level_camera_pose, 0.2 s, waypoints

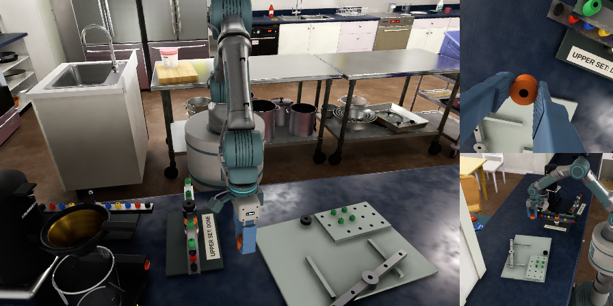R 24 565 539, 1 100 -1, -23 1 97, 33. Base. Camera 720, -1 52 86, 100 1 0
R506641385501600499477501597033 B500500500

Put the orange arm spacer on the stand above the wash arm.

R494633390501600500479500598024
